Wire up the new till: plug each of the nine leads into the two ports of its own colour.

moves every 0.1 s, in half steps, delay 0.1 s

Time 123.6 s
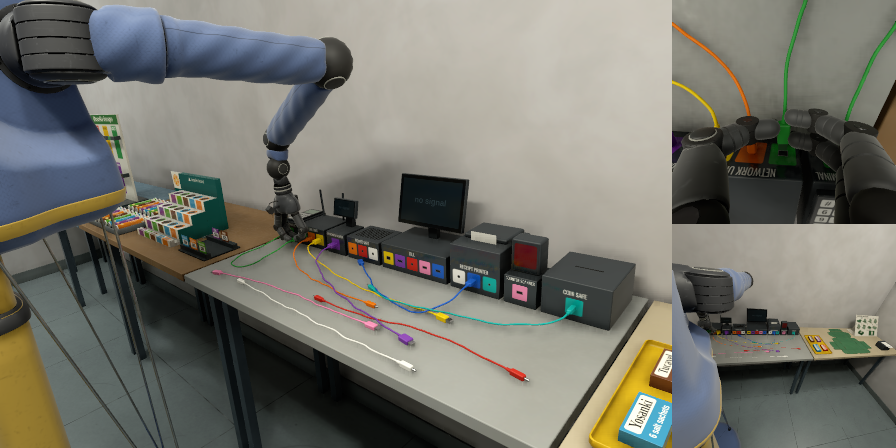C518 R450632631507600505430501571007t500484658i515510660m485516660e492490547

R505498507
R504498505
Rt500516490i500486492m500485492
Rt500518489i500485491m500483491
Rt500520487i500483490m500482490
hold
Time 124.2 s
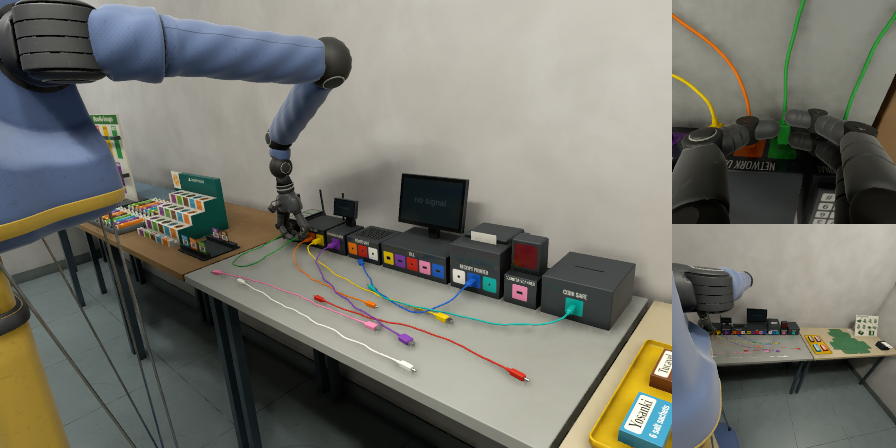C518 R451632632507600505430501572007t500484658i515510660m485516660e492490548

hold
R504500505
R507500508
R510500511
R514500514
R517500517
R518500519501500502500
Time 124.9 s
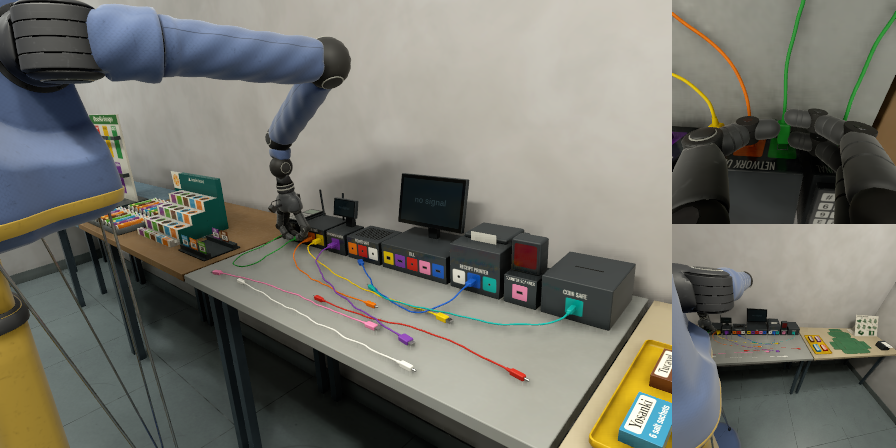C518 R452632632507600505430501571006t500484658i515509660m485516660e492491548

R514500516499500503500
R514500514498500505500
R510502511503498501500
R510502509507498495500
R507502508505500496500
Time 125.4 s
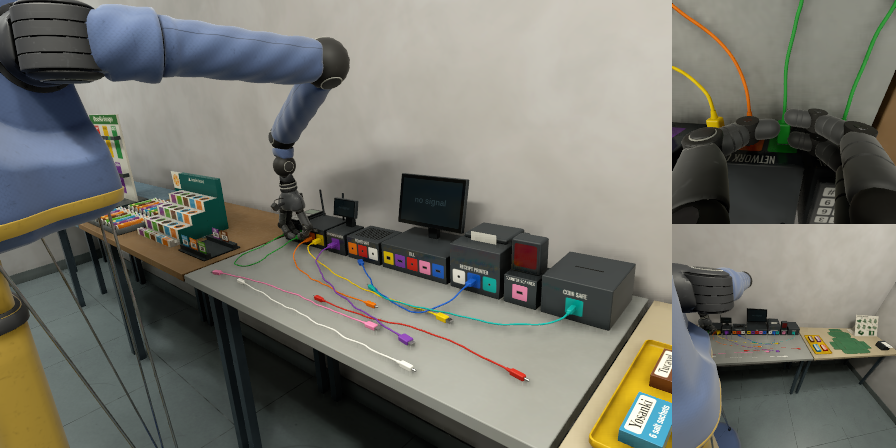C518 R453631634506600504430501571006t500484658i515510660m485516660e491491549

R507502508501500502500
R503500503
R500500500
hold
R500502500501500502500
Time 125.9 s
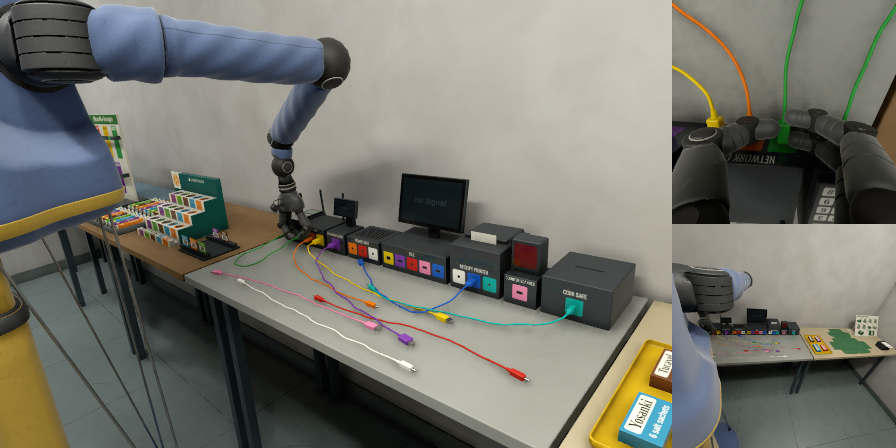C518 R453632634507600505430502571006t500484658i515509660m485516660e492491548

hold
hold
R501502504504500499500
R504502505506500498500
R507502508508500497500
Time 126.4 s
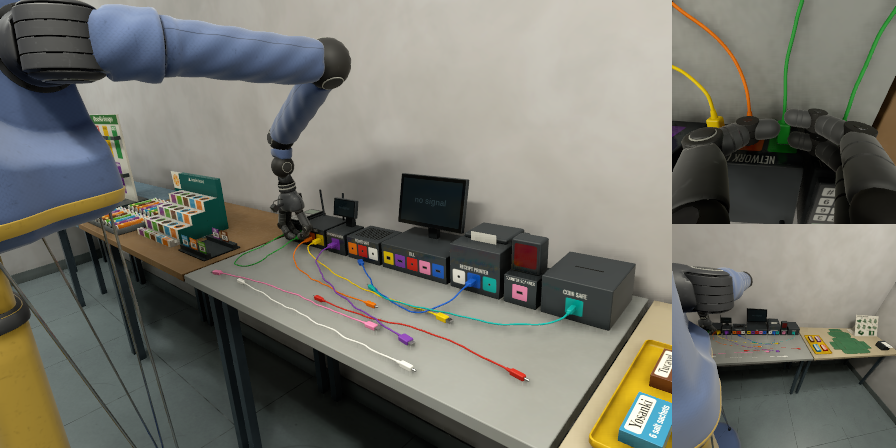C518 R453632634508600505430502571006t500484658i515509660m485515660e492491548

R510502511507500495500
hold
hold
R510502511498500505500
R510500511493500511500e499500503
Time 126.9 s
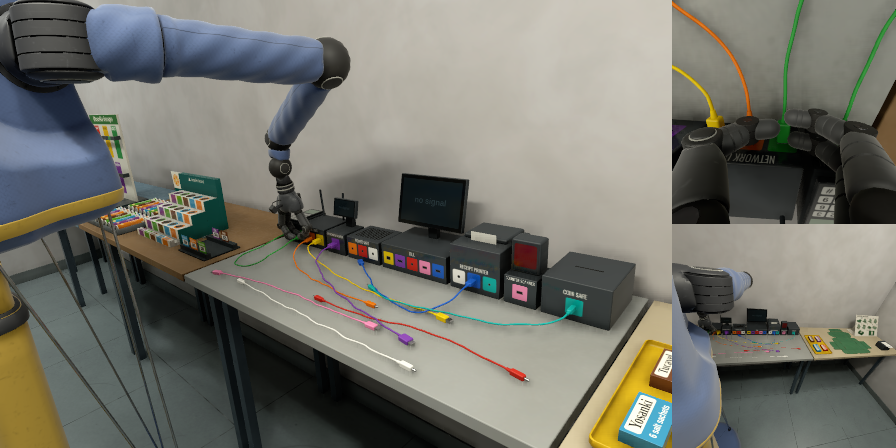C518 R453632634510599507430502571006t500484658i515509659m485516661e492491548

hold
hold
hold
R507502506504500499500
R503502503
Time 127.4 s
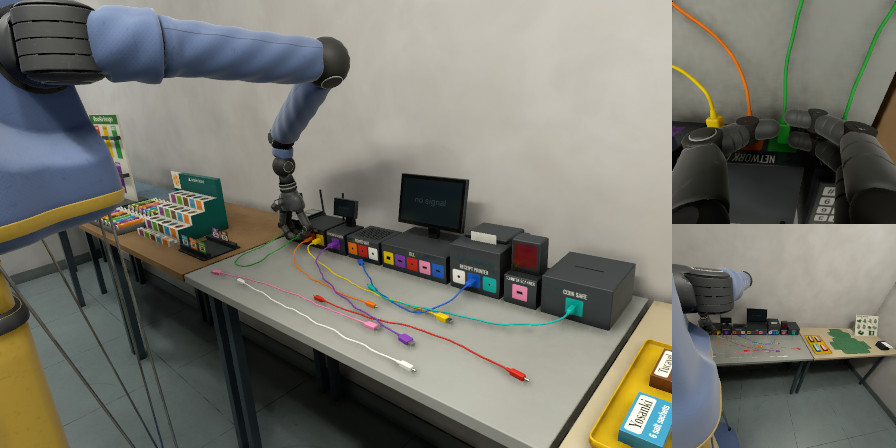C518 R453631634506600504430501571006t500484658i515509660m485515660e491490549

R500502500
R497502499
hold
hold
Rt500518489i500486492m500484491
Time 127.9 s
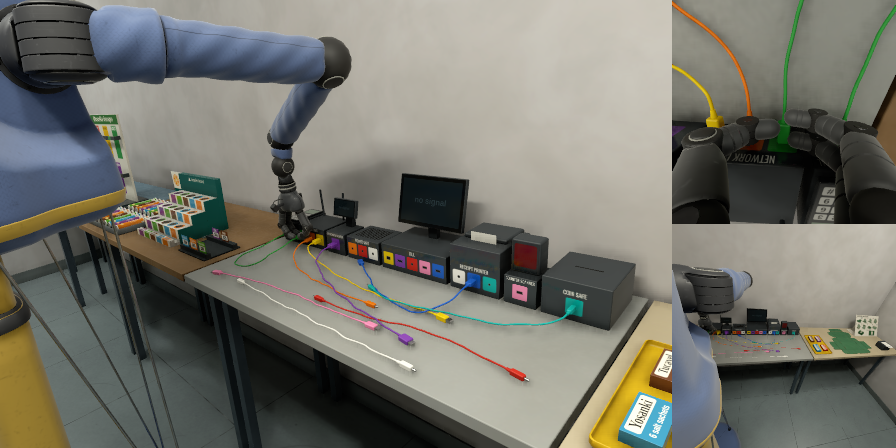C518 R453632634507600505430502571006t500484658i515509660m485516660e492490549

R500500500t500509494i500496496m500493495
Rt500497500i500508500m500502499
Rt500493500i500512500m500506499
Rt500492502i500512501m500506500
Rt500493502i500507501m500505500
Rt500494502i500502501
Rt500494502m500503500
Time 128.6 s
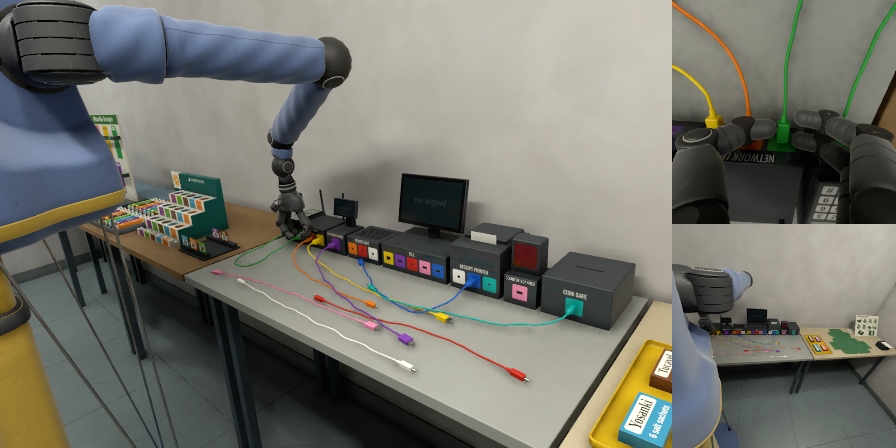C518 R453631634507600505430501571020t500479657i515522660m485521660e492490548

R499496496i500499500
R498488494500500500500m500501501
R498476484500498500500
R497464469500496500500t500499501m500499500
R503460444502488499500t500502500m500498500
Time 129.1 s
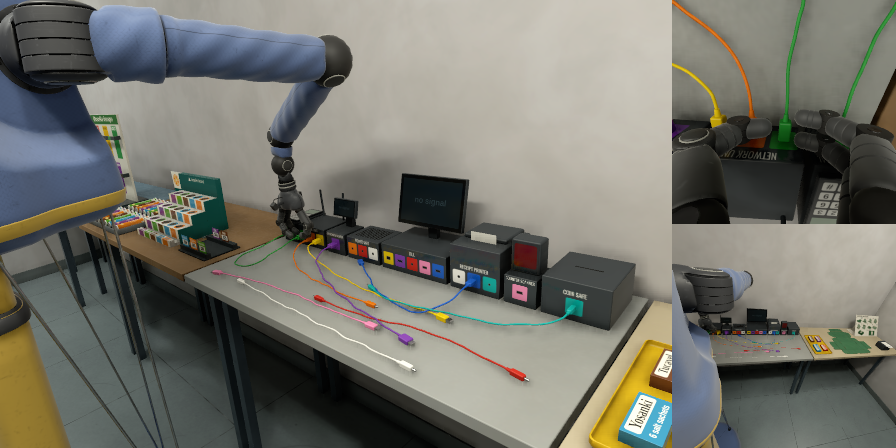C518 R453629633507600505429502571027t500474659i515522660m485524660e493489547

R514466416502478499500t500503500e546468430
R526478392500470500500t500503499e554470410
R539484385500462500500e555470396
R549488386501458502500e556474381
R556488387501458502500e552476374
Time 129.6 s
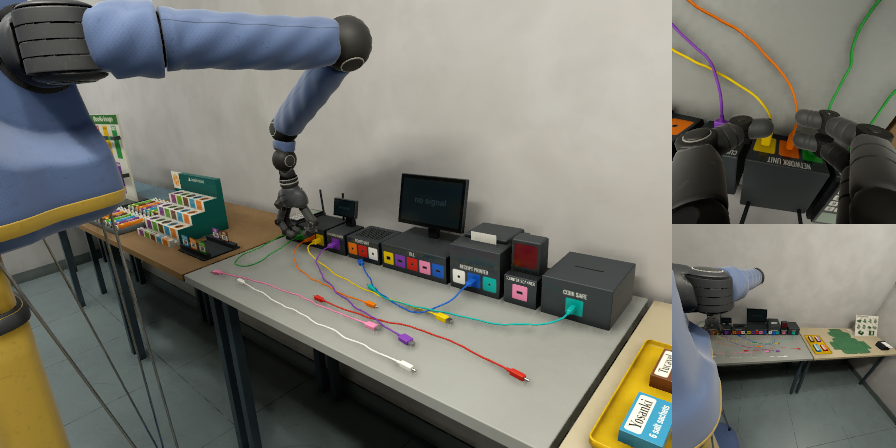C518 R459622611507599508416501554023t500477659i515522660m485522660e505480528

R563492389500458500500e545480373
R567492394500458500500e538482371
R570496395500458500500e533482370
R573498396500456500500
R575502398500456500500
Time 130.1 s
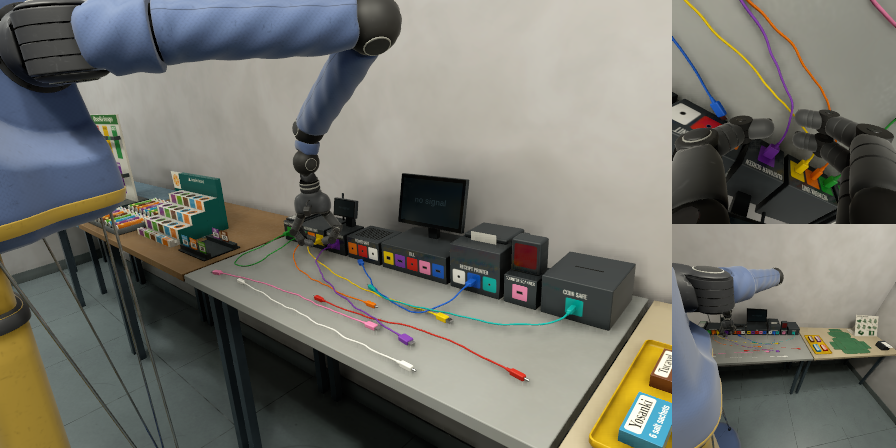C518 R476621583502599511402500519023t500477659i515522660m485522660e516474494

R576504399500458500500e512494376
R575506402500458500500e505492387
R572508407500460500500e501514380
R568512413500464500500
R561518418500472500500
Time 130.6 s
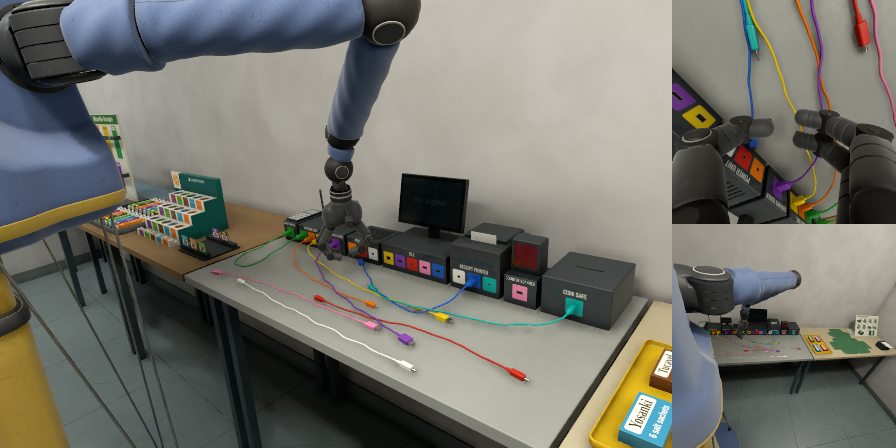C518 R496623557498599512402500481023t500477659i515522660m485522660e519473462

R553520429500480500500
R542526440e485556420
R531524457
R521520465499500498500
R513510478
